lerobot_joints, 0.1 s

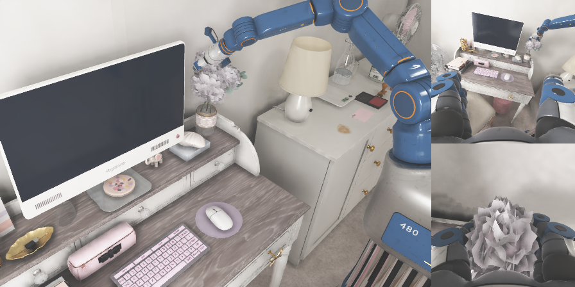R joints 115 43 74 82 79 -47 -20, 186 -832 397, 5 -70 -71, -100 -9 1, 56, tips 0 -40 116, 15 37 117, -15 38 117. L joints 1 29 -15 119 74 74 -47, 432 56 458, 13 -98 -16, -96 -16 22, 115, tips 0 72 116, 15 -71 117, -15 -71 117. Torso joints 370. Camera 1056 24 953, -60 -54 -60, -70 71 6
{"right_j1.pos": 115.3, "right_j2.pos": 43.4, "right_j3.pos": 74.3, "right_j4.pos": 82.5, "right_j5.pos": 78.6, "right_j6.pos": -47.3, "right_j7.pos": -20.2, "right_grip.pos": 49, "right_thumb_x.pos": 0.0, "right_thumb_y.pos": -40.5, "right_thumb_z.pos": 115.9, "right_index_x.pos": 15.3, "right_index_y.pos": 37.3, "right_index_z.pos": 117.2, "right_middle_x.pos": -15.1, "right_middle_y.pos": 38.2, "right_middle_z.pos": 117.3, "left_j1.pos": 0.6, "left_j2.pos": 28.6, "left_j3.pos": -14.8, "left_j4.pos": 119.5, "left_j5.pos": 73.6, "left_j6.pos": 74.3, "left_j7.pos": -46.9, "left_grip.pos": 100, "left_thumb_x.pos": 0.0, "left_thumb_y.pos": 72.0, "left_thumb_z.pos": 115.6, "left_index_x.pos": 15.2, "left_index_y.pos": -70.7, "left_index_z.pos": 117.3, "left_middle_x.pos": -15.2, "left_middle_y.pos": -70.7, "left_middle_z.pos": 117.3, "t1.pos": 370.1}

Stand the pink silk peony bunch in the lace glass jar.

{"right_j1.pos": 114.0, "right_j2.pos": 45.9, "right_j3.pos": 72.9, "right_j4.pos": 80.4, "right_j5.pos": 79.3, "right_j6.pos": -46.6, "right_j7.pos": -21.8, "right_grip.pos": 36, "right_thumb_x.pos": 0.0, "right_thumb_y.pos": -36.6, "right_thumb_z.pos": 114.8, "right_index_x.pos": 15.0, "right_index_y.pos": 34.4, "right_index_z.pos": 116.2, "right_middle_x.pos": -14.1, "right_middle_y.pos": 35.2, "right_middle_z.pos": 116.3, "left_j1.pos": 0.6, "left_j2.pos": 28.6, "left_j3.pos": -14.8, "left_j4.pos": 119.5, "left_j5.pos": 73.6, "left_j6.pos": 74.3, "left_j7.pos": -46.9, "left_grip.pos": 100, "left_thumb_x.pos": 0.0, "left_thumb_y.pos": 72.0, "left_thumb_z.pos": 115.6, "left_index_x.pos": 15.2, "left_index_y.pos": -70.7, "left_index_z.pos": 117.3, "left_middle_x.pos": -15.2, "left_middle_y.pos": -70.7, "left_middle_z.pos": 117.3, "t1.pos": 370.1}
